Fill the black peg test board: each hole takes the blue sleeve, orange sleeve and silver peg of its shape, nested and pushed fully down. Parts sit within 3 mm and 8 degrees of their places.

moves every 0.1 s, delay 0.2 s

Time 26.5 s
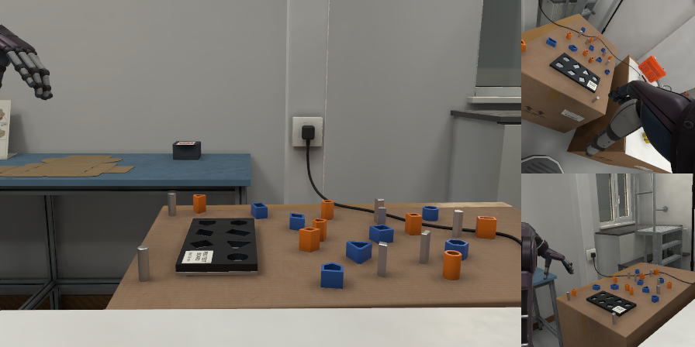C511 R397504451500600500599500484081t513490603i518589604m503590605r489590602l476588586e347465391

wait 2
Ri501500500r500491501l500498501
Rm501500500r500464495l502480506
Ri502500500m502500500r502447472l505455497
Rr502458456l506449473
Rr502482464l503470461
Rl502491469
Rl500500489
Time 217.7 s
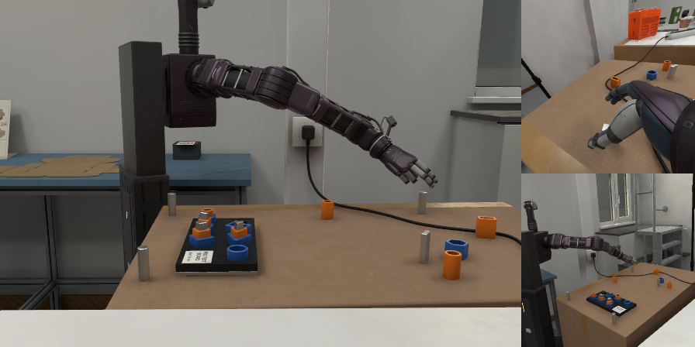C511 R603557536569571515520501402065t513500605i520576605m505579605r492534556l482533550e510501531

R502500502495497520500t500505500i500496500m500495500
R502500501495497520500i500498500m500499500
R502501502494497520500t500507499i500496499m500497499r500500498l500500499
R502501502494497520500t500501500i500499500m500499500r500500499l500500501
R502502502494497520500t500505500i500497500m500496500r500500499l500500499
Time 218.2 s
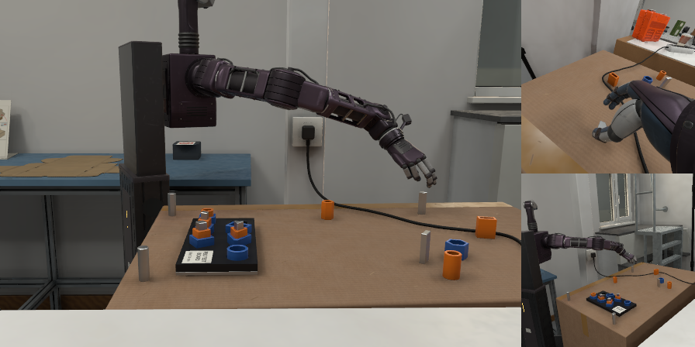C511 R603558536543589511523501403043t513511605i520566605m505567605r492534556l482533550e515502535

R502501502494498520500t500499500i500501500m500500501r500500501l500500501
R501502502494498518500i500501500
R501501502494498516500m500501500
R500504501496498511500
R500505501497499507500t500499500
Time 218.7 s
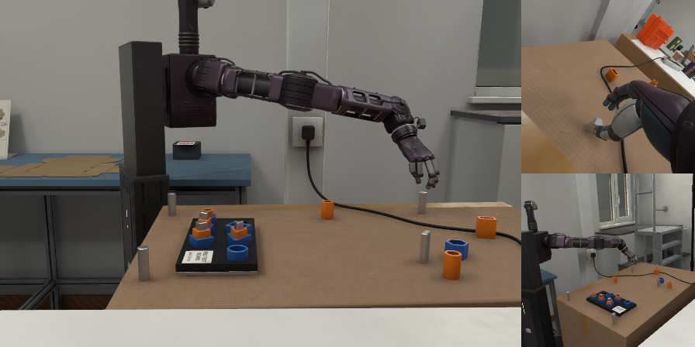C511 R604560536509599503528500404039t513514604i520565605m505566606r492534555l482533550e526504548

hold
hold
R499499500500500500500
hold
R499499501
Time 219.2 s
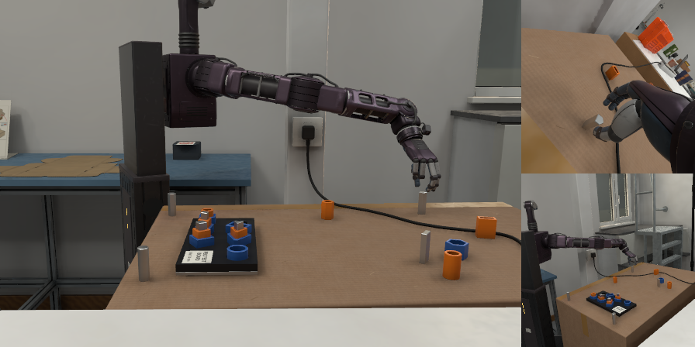C511 R604561536500600500529500404040t513513604i520565605m505565605r492534556l482533550e529505551

R499503501500501500500t500505500i500495500m500495500
R498508501500502500500
R498513501500503500500i500495500m500495500
R498512501t500504500i500495500m500495500
R499509501i500495500m500495500
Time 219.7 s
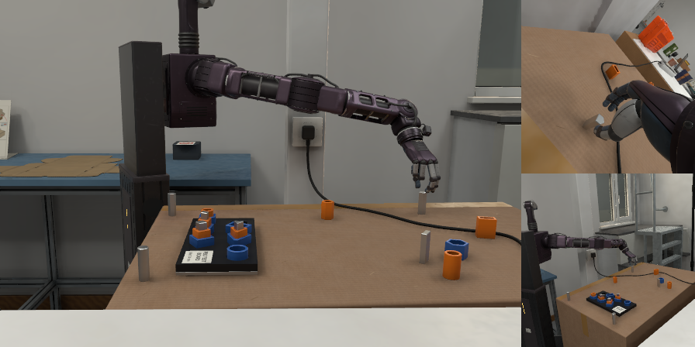C511 R604563536500600500528500404033t513516604i520562605m505562605r492534556l482533550e529506552

R499504501t500504500i500495500m500495500
Rt500504500i500495500m500495500
Rt500504500i500495500m500495500
Rt500504500i500495500m500495500
Rt500504500i500495500m500495500
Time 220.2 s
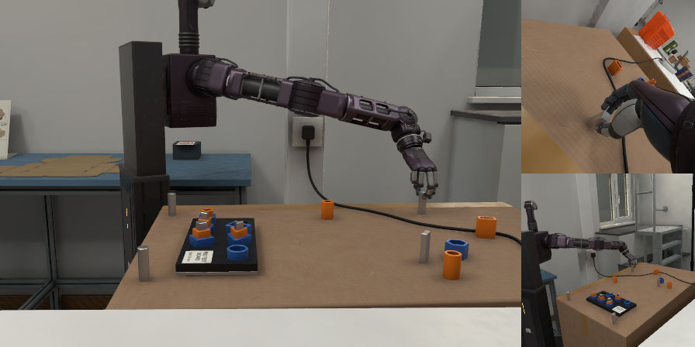C511 R604567536500600500526500404019t513522604i520553605m505553605r492534556l482533550e530508554

Rt500504500i500495500m500495500
Rt500502499i500499499m500499499
Rt500507498i499498499m500498498r500500499l500500499
Rt501510497i499496498m500497498r500500497l500500498
R499498501t501509498i499496499l501500498
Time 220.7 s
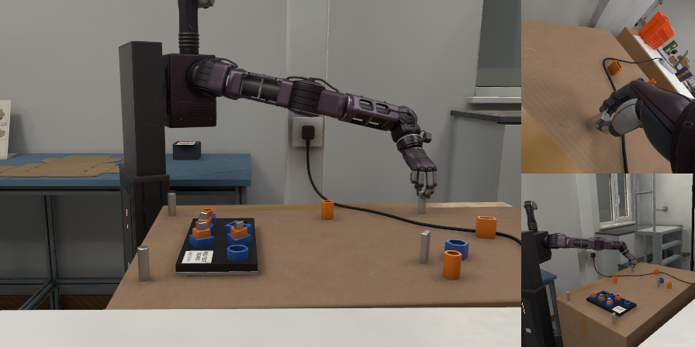C511 R604567536500600500526500404013t513524605i520549606m505549606r492534556l482533550e530508554

R499490501500498500500t501506499r500500498l501500498
R498481501500494500500t500504499r500500498l500500498
R497472502500488500500m500498499r500500498l500500498
R496469504500483500500i499497499
R494467510500480500500t501505499r500501499l500501499
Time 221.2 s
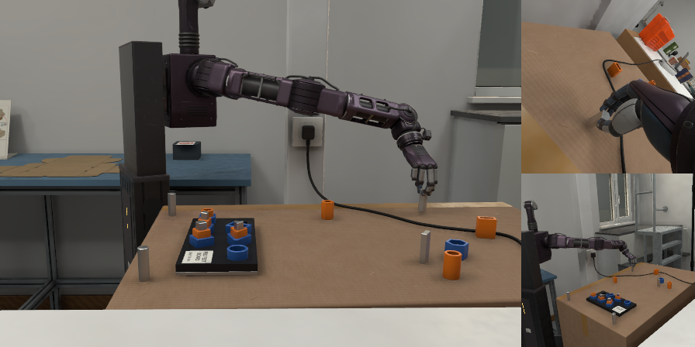C511 R604564536500600500529500404011t513525604i520550605m506549605r492534552l482533547e529506552

R491468515500478500500
R489473521500477500500
R487478525500477500500t501506499i500497499
R485485529500477500500r500500499
R484490531500477500500t501507498i500496499l500500499
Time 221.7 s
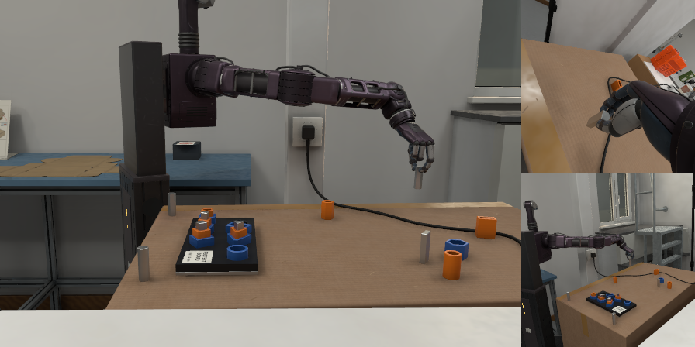C511 R601550541500600500557500418012t513525604i519549605m506549605r492535551l482534546e521500541

R483495533500477500500
R483498533501478501500m499497499r500501499
R484499531501479501500
R486500528501481500500
R488500523500485500500t501504499m500499500
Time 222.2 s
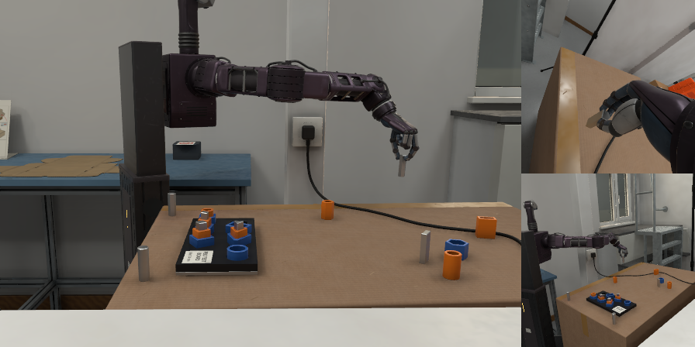C511 R594546555500600499583499444011t513526604i521550606m505549605r492535549l482534545e515498535

R491500517500489500500t501503499
R495499509i499496499r500499501
Ri499497499l500500501
hold
hold
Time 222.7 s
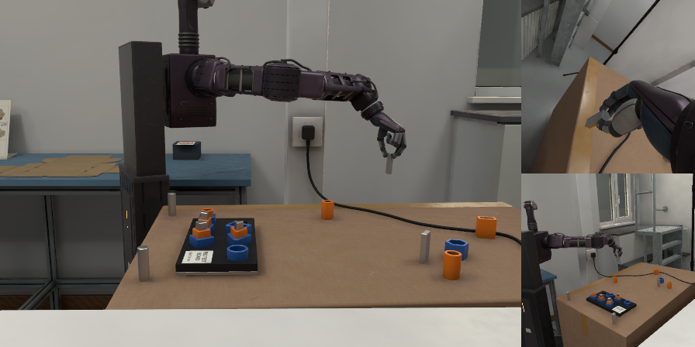C511 R590546565500600500593500464011t513525604i520549606m505548605r492535550l482534545e512498533

B496502496
B485507485
R498498501500499500500 B470513471
R494496500 B459518460
B457519458
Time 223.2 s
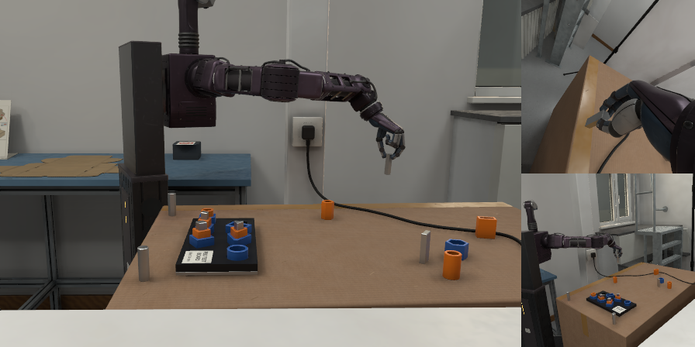C511 R588547562500600500593500463011t513525604i520550606m505548605r492535550l482534546e509498531

B464516464
B478510478
B490503488
B488496485
B477490470
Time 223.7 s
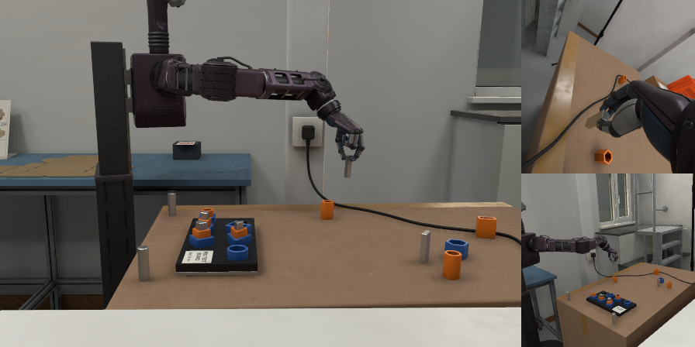C511 R556545544501600500588499452011t513525604i520550606m505548605r492535550l482534546e477498523

B463486453
B452483439
B444481430
B441481426
B443481428
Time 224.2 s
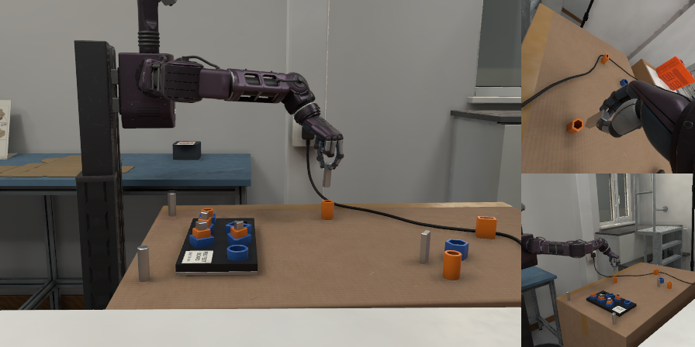C511 R535546517500600500581500442011t513525604i520550606m505548605r492535550l482534546e451498507

B447482433
B454484442
B464488455
B476492469
B490496486
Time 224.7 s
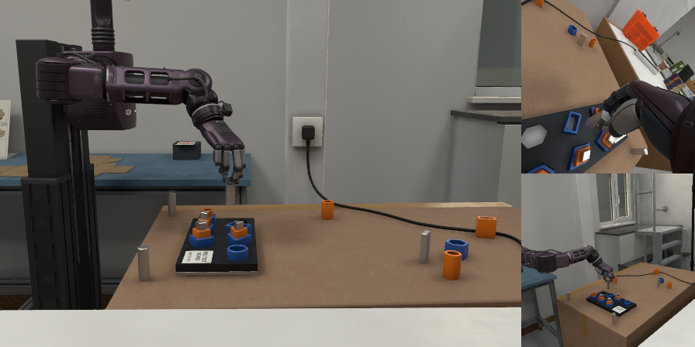C511 R480546474500600500565500424011t513525604i520550606m505548605r492535550l482534546e397498485

hold
hold
hold
hold
hold
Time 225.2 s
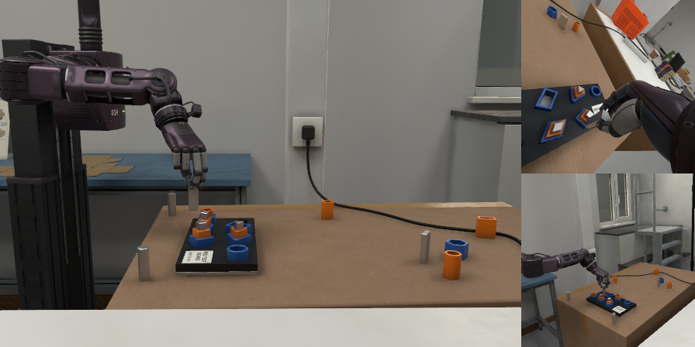C511 R468546467500600500561500420011t513525604i520550606m505548605r492535550l482534546e385498482

R499499501
hold
hold
hold
hold
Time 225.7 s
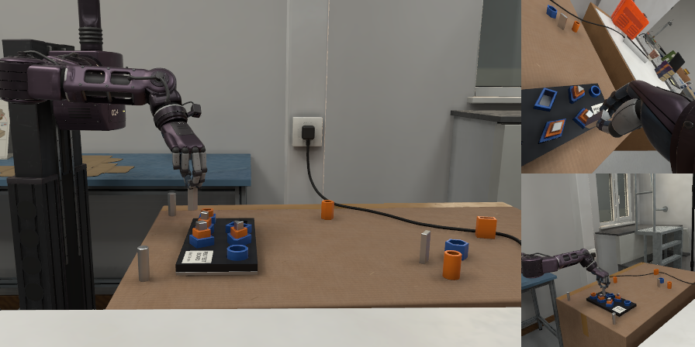C511 R467546467500600500561500420011t513525604i520550606m505548605r492535550l482534546e384498482

R500498505500496500500
R501496511500491500500
R502496519500486500500
R502498525500482500500
R503499528500479500500
R503499529500478500500
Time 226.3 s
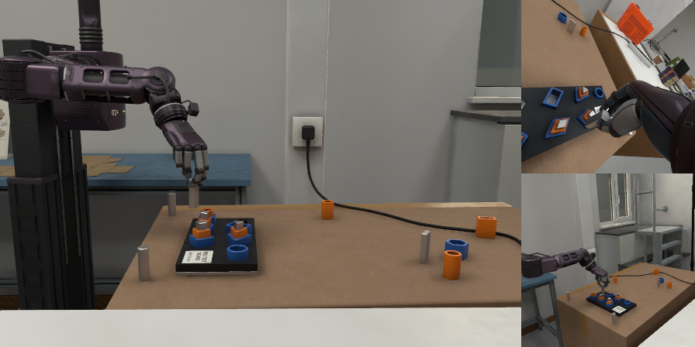C511 R467545470500600500568500426011t513525604i520550606m505548605r492535550l482534546e383498482

R503499530500478500500
R503499531500477500500
R504499531500477500500
R504500530500477500500
R503501530500478500500
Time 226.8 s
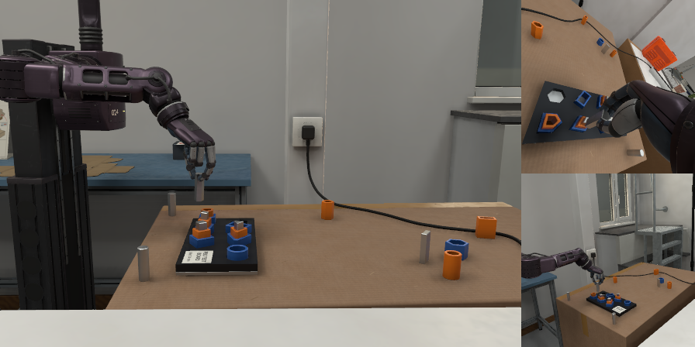C511 R469545483500600500589500454011t513525604i520550606m505548605r492535550l482534546e381497481

R503503529501478500500t500504500i499496499
R502509524501479499500
R502515517500481500500
R500518509500486500500
R500516505500491500500
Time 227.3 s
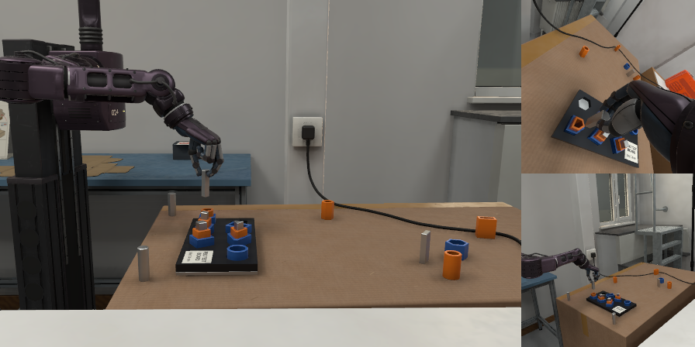C511 R471546496500600500599500489011t513525605i520549606m505548605r492535550l482534546e383498482

R500510502
hold
hold
hold
R499500501500506500500
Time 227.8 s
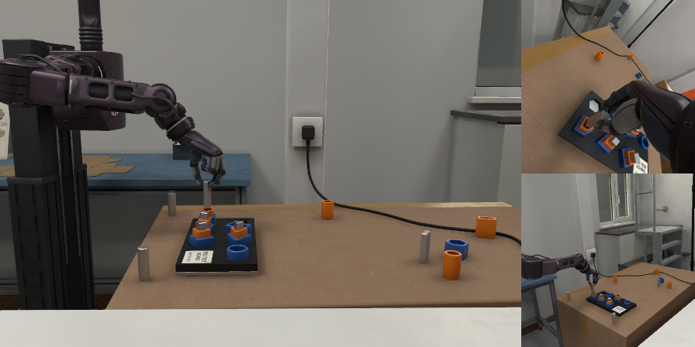C511 R471552498500600500600500503011t512525605i520549606m505548605r492535550l482534546e383499482

R499501501501512500500
R499502500501516500500
R500502500500515499500
R500503500500510500500
R500504501500505500500
R499506502
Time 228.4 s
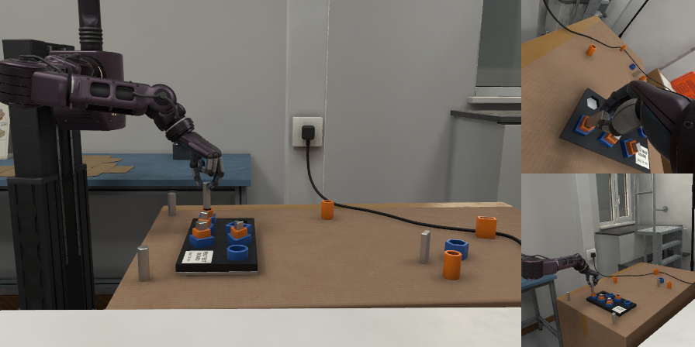C511 R471553498500600501599500486011t512525605i520549606m505548605r492535550l482534546e384500482

R499507502
R500511501
R500514501
R500517501
R500517501
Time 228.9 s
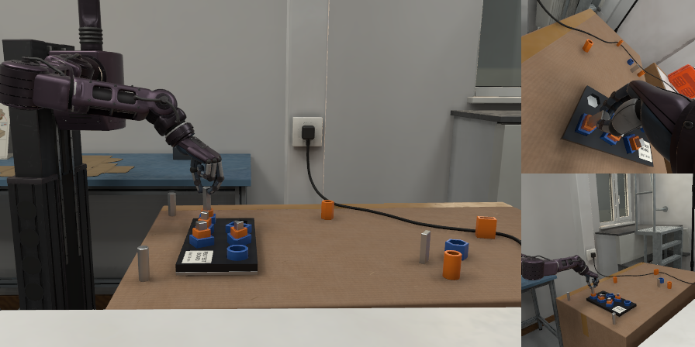C511 R471557498500600501598500481011t512525605i520549606m505548605r492535550l482534546e385501482

R500517501
R500514501
R499509501
hold
R499501501t501505498m500501500
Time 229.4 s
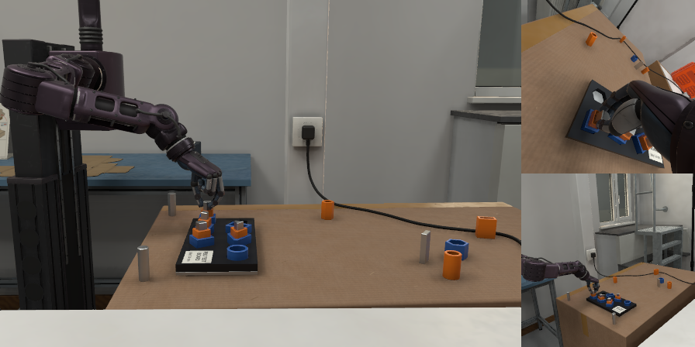C511 R471565498500600501598500482011t512525605i520549606m505548605r492535550l482534546e386503482

Rt501506498
Ri499496498m501500500
Rt501503499i500498499m500500501
Rt500500501i500500501m500500501
Rt500498500i500502500m500502500
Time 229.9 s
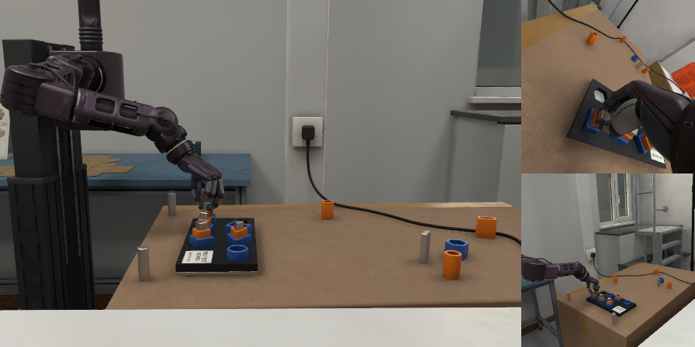C511 R471565498501600501598499482011t512525604i520549605m505548605r492535550l482534546e386503482

Rt500496500i500504500m500505500
Rt500490499i500513499m500513500r500500501l500500501
Rt500483500i499520499m500525500r500499502l501499502
Rt500487500i500518499m500526500r500499503l501499502
Rt500493500i500509500m500514500l501499502
Rm500501500r500500502
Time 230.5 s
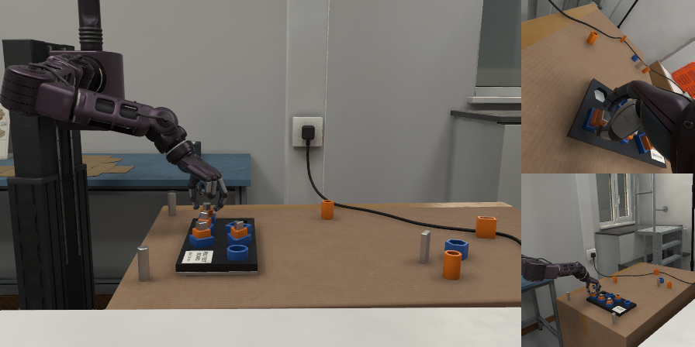C511 R471565498500600501598500482042t512511605i520566605m505567605r492534552l482533547e386503482

Rm500496501r500500502l500500502
R500494501i500499500m500496501
R500485501500501500500
R500475497502504499500
R501469491505510498500
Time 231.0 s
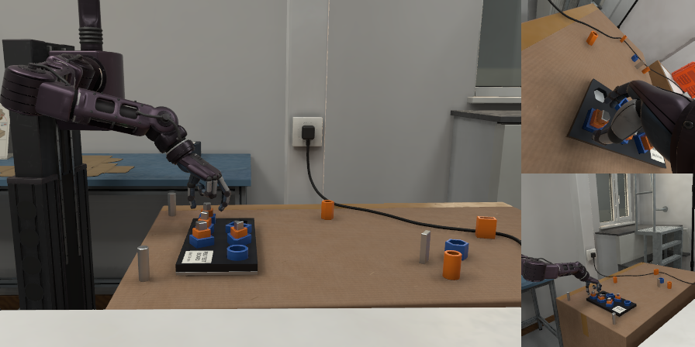C511 R471564498500600501598500481051t512508604i520571605m505572605r492534555l482533550e386503482

R502472480508515498500
R504481469509518497500
R505491461509518497500
R506497457509518496500
R506499458508517496500
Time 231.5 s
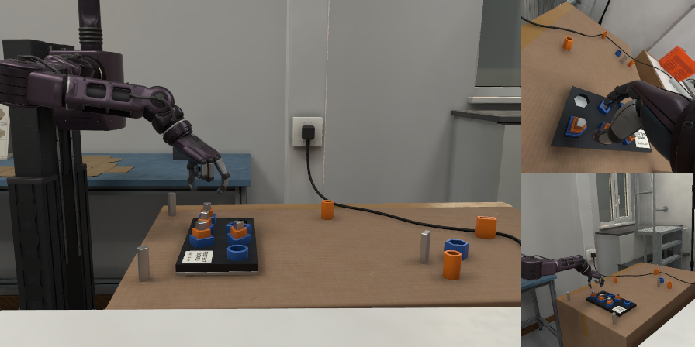C511 R472553488506599511592499460051t512508604i520571605m505571606r492534555l482533550e382499482

R505500462507516495500
R504499469506513496500
R502499477504510497500
R501499486502507498500
hold
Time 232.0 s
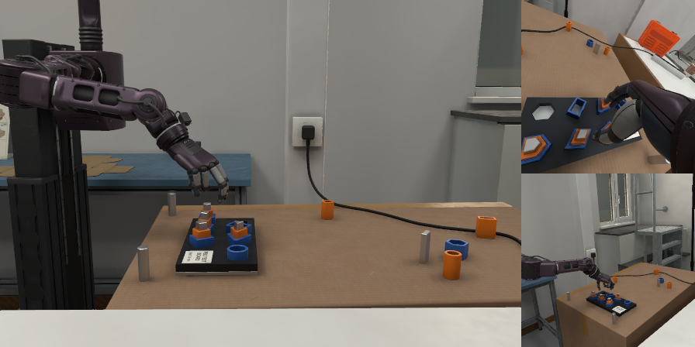C511 R474553472515597520581500441051t512508604i520571605m505571606r492534555l482533550e382500482

hold
hold
R500500501 B501500501
B506503508
B516507522
B527513539
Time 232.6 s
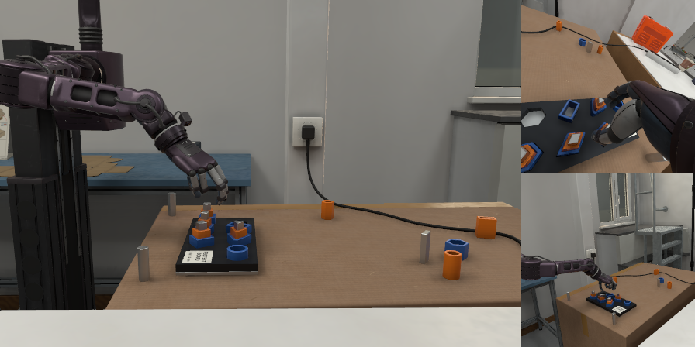C511 R475553470517596521578499437051t512508604i520571605m505571606r492534555l482533550e382500482

B538519554
B545523564
B550526571
B552527575
B551527573
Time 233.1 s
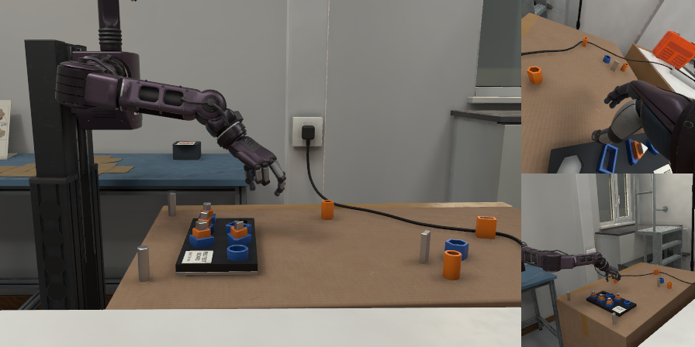C511 R508553492514596523586499449051t512508604i520571605m505571606r492534555l482533550e415500491

B549525570
R499499501 B542521560
B533516547
B521510530
B510504515
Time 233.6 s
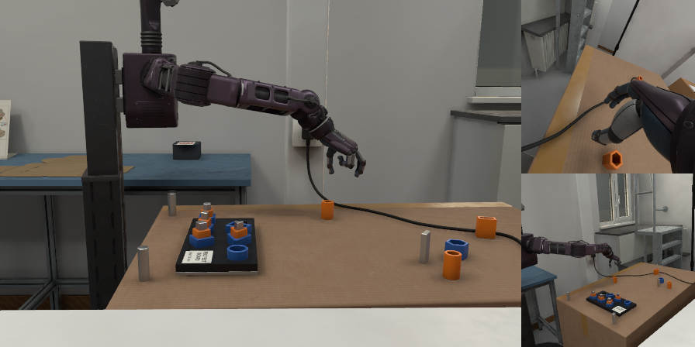C511 R557553543508596525596500472051t512508604i520571605m505571606r492534555l482533550e467500518

B510498512
B520491522
B535486537
B543484545
B541485543
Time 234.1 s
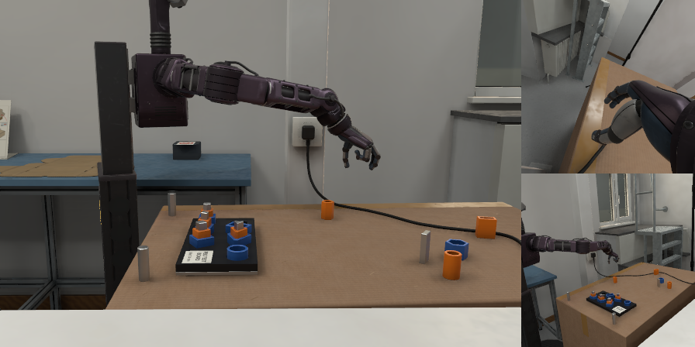C511 R569552558507596526598499480051t512508604i520571605m505571606r492534555l482533550e483500527

B529488531
B513494515
hold
hold
hold
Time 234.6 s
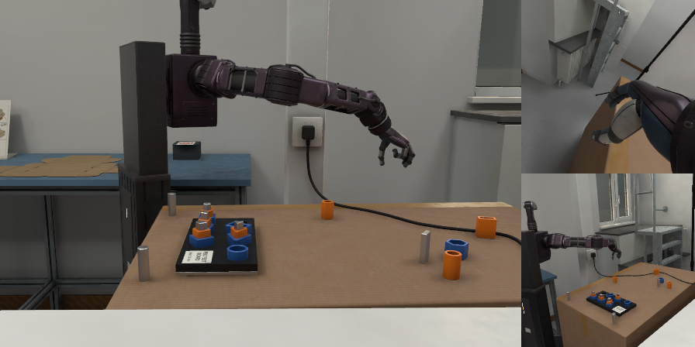C511 R597554579502596526600500492051t512508604i520571605m505571606r492534555l482533550e512500536

hold
hold
hold
hold
R498490501502503500500
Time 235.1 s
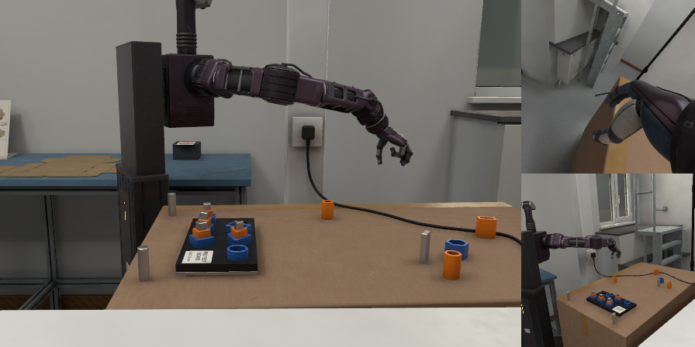C511 R595553579502596527600500492051t512508604i520571605m505571606r492534555l482533550e512500536

R499481500504507500500
R500468499507513499500
R500460498508516498500
R503455494509518497500
R507455488510519497500
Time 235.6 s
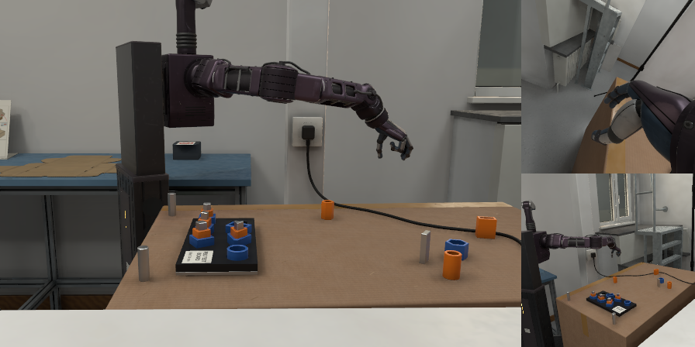C511 R595547578505595531599500484051t512508604i520571605m505571606r492534555l482533550e510498535

R513462480510519497500
R519468474510519496500
R524479468509519495500
R527487464509520494500
R528494462509520494500
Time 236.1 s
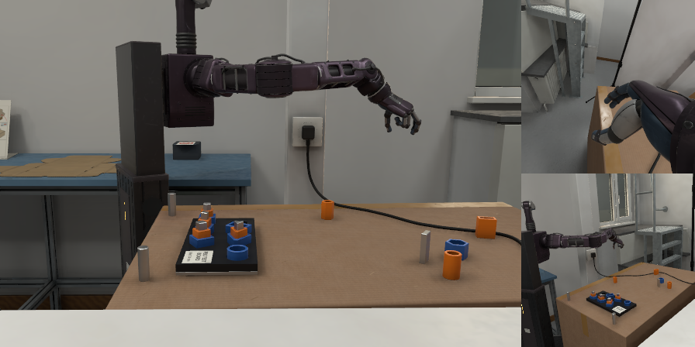C511 R600528572521589541590500455051t512508604i520571605m505571606r492534555l482533550e509496534

R527498461508520493500
R524500460507520493500
R520501458507519492500
R516501457507519492500
R512501455506520491500
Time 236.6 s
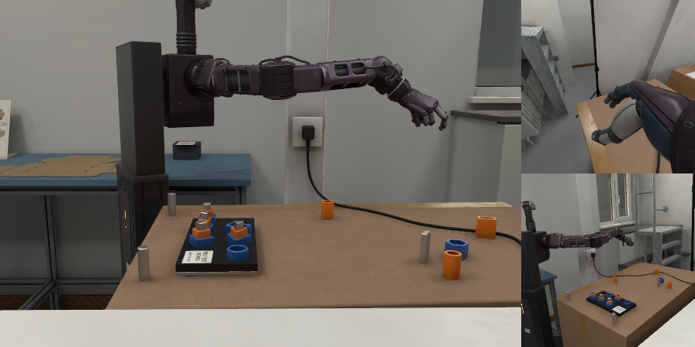C511 R613524553543580543571500429051t512508604i520571605m505571606r492534555l482533550e511497536

R508500454505520491500
R504501453505520490500
R500500453504520490500
R497501453504520490500
R496500454503519490500
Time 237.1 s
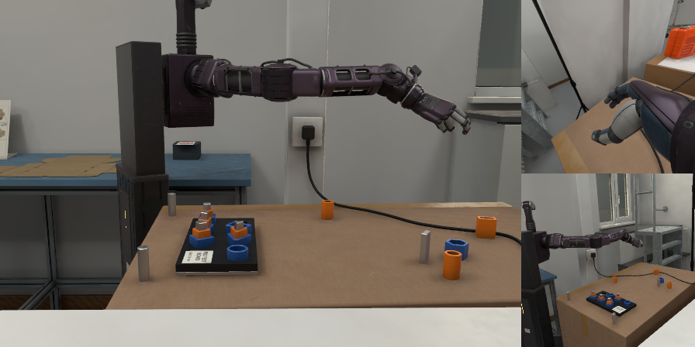C511 R619525532565568534546500411051t512508604i520571605m505571606r492534555l482533550e512498536

R496501455502519490500
R496501454502520490500
R496501455502520490500
R496501457501519490500
R496501461500517491500
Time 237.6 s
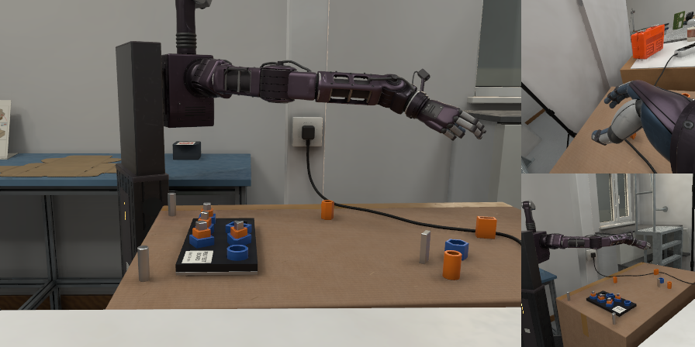C511 R618525506584553511513500401051t512508604i520571605m505571606r492534555l482533550e512500536

R497500470499513492500
R498500480499510495500
R498499490500506497500
hold
hold
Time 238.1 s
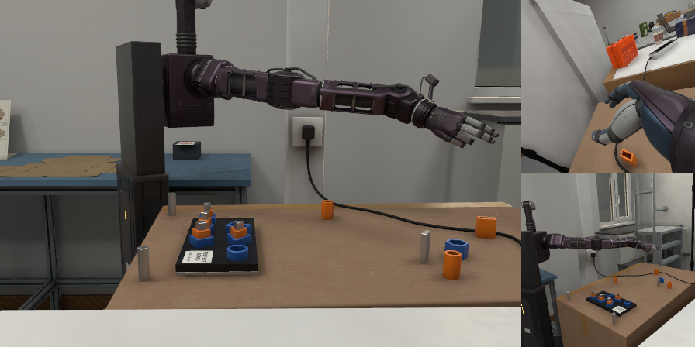C511 R617525490590543492491500400051t512508604i520571605m505571606r492534555l482533550e517503541

hold
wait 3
R499499503
hold
hold
hold
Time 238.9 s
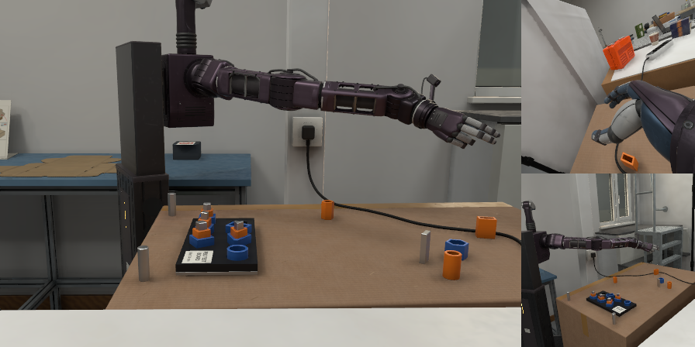C511 R617525490590542491490500401051t512508604i520571605m505571606r492534555l482533550e517503541

R498500501
R498503501e501504501
R498508501e501510501
R499515501e501517501
R499522502e501523501
R499528502e501528501
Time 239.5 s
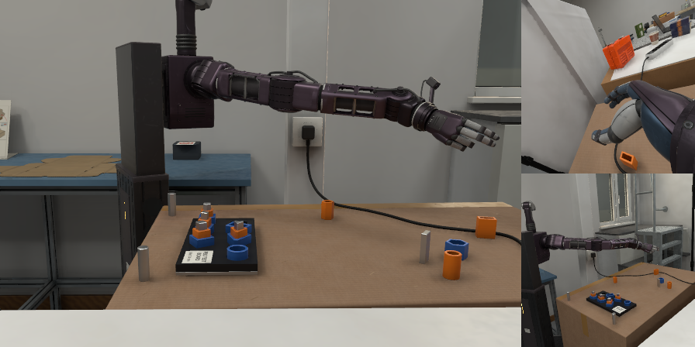C511 R617527490590542491490500401051t512508604i520571605m505571606r492534555l482533550e517504541

R499531501e501530502
R498530501e502530502
R499525501e501526501
R498524502e501525501
R498520501e501522501
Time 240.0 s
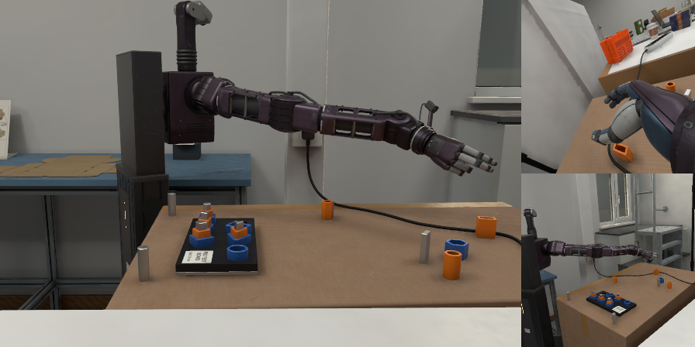C511 R617541490590542491490500401051t512508604i520571605m505571606r492534555l482533550e517517541

R498520501e501522501
R499519501e501521501
R499522502e501524501
R499525501e501526501
R499525501e501527501
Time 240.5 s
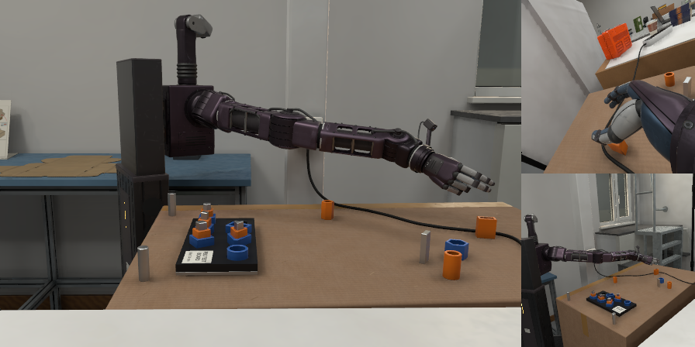C511 R617552490590542491490500401051t512508604i520571605m505571606r492534555l482533550e517529541

R499525501e501527501
R498522502e500526500
R498517502e500522499
R498510501e500515500
R499503501
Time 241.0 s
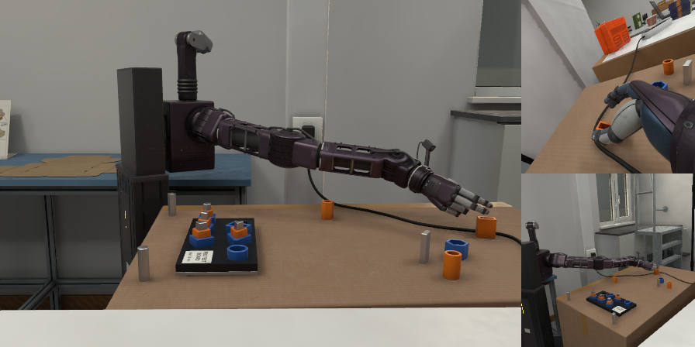C511 R617563490590542491490500401051t512508604i520571605m505571606r492534555l482533550e517539541

hold
hold
hold
hold
R499509502t500505500i500495500m500495500
R499518502499499500500
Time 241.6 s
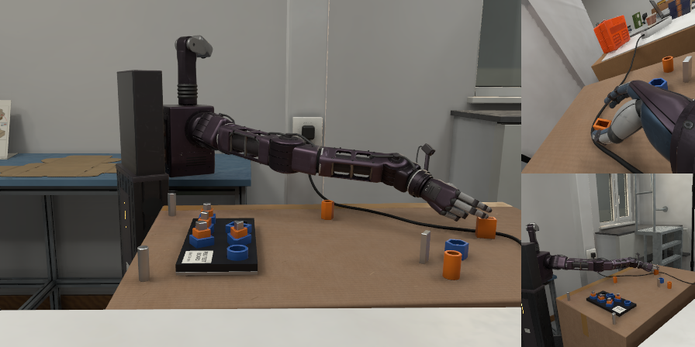C511 R617564490590542491490500401051t512508604i520571605m505571606r492534555l482533550e517542541

R500523502t500505500i500495500m500495500
R499520501t500504500i500496500m500496500
R499512502i500498500m500498499
Rt501508499i500496500m500496499r500500499l500500499
Rt500501500i500499500m500498500r500500501l500500501
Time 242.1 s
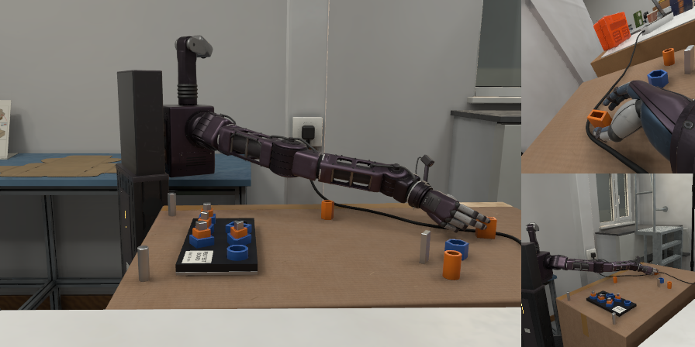C511 R618571490590542491491500400039t512513604i520565605m505565606r492534555l482533550e518546543

R498499501t500505500i500497500m500497500r499500500l500500499
Rt500498500i500501500m500501500r500500501l500500501
Rt500504500i500495500m500495500
Rt500504500
Ri500495500
Rt500504500i500495500m500495500
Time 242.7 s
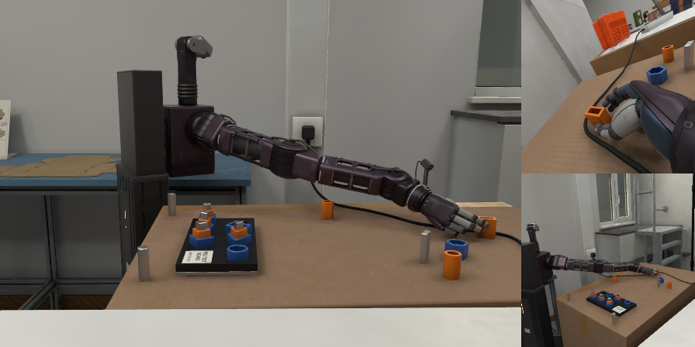C511 R617573490590542491490500400030t513518604i520561605m505561605r492533555l482533550e518546543

Rt500503500i500495500
Rt500504500i500495500m500495500
Rt500499500i500499500m500495500
Rt500501500i500499500m500499500
Rt500507498i499496499m500498499r500500499l500500499
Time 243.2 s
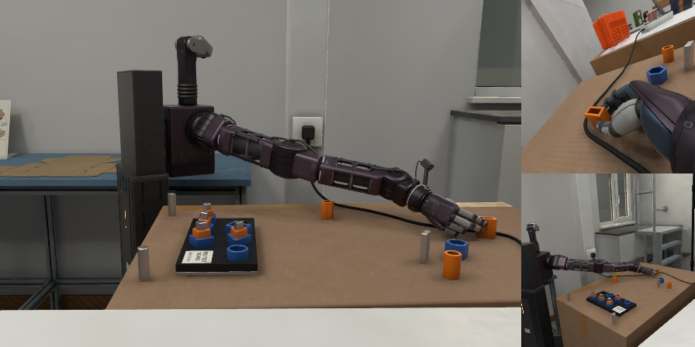C511 R617573490590542491490500400018t513523605i520554606m505554605r492534556l482533550e518546543

Rt501514496i499493498m500497498r500500498l500500498
Rt501516495i499492497m500494497r500500497l501500498
Rl501500498
R499497501m500493497r500500498l501500498
R499495501t502514496i499492498r500500498l500500498
